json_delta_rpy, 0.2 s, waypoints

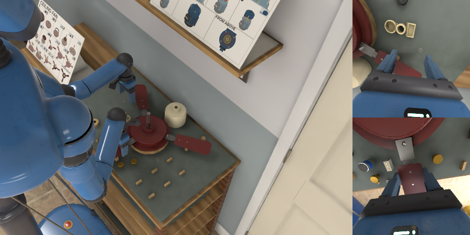R 380 24 873, 0 0 -100, 0 -100 0, 59. L 581 240 897, 0 0 -100, 0 100 0, 72. Base. Camera -131 -797 2284, 45 44 -78, 75 -66 6

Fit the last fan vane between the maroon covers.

{"right": {"position": {"x": -0.3, "y": -0.3, "z": -3.6}, "rotation": {"roll": 0.0, "pitch": 0.0, "yaw": -0.2}, "grip": 0.53}, "left": {"position": {"x": -0.1, "y": -0.3, "z": 0.3}}, "base": {"forward": -0.1, "left": -0.1, "turn_left": 0.0}}
